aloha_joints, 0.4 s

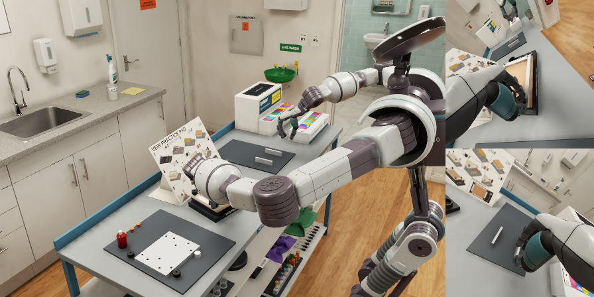R joints 97 71 -94 128 -135 66 -109, 599 -280 164, 0 1 -100, 100 -5 0, 24, tips 21 35 153, 30 80 155, 6 80 154. L joints 83 64 -81 93 112 -57 -63, 663 337 86, 2 1 -100, -20 98 0, 14, tips 25 -43 152, 35 -81 155, 8 -74 153. Torso joints 530. Base. Camera -116 1495 1023, 48 -76 -44, -85 -52 -3
[1.444, 1.124, -1.409, 1.617, 1.953, -1.002, -1.101, 0.12, 0.025, -0.043, 0.152, 0.035, -0.081, 0.155, 0.008, -0.074, 0.153, 1.692, 1.234, -1.647, 2.241, -2.349, 1.160, -1.900, 0.20, 0.021, 0.035, 0.153, 0.030, 0.080, 0.155, 0.006, 0.080, 0.154, 0.530, 0.000, 0.000, 0.000]

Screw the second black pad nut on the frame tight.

[1.445, 1.115, -1.406, 1.604, 1.962, -1.035, -1.141, 0.00, 0.018, -0.056, 0.147, 0.032, -0.064, 0.150, 0.008, -0.071, 0.151, 1.692, 1.234, -1.647, 2.243, -2.349, 1.161, -1.899, 0.21, 0.021, 0.035, 0.153, 0.030, 0.080, 0.155, 0.006, 0.080, 0.154, 0.530, 0.000, 0.000, 0.000]
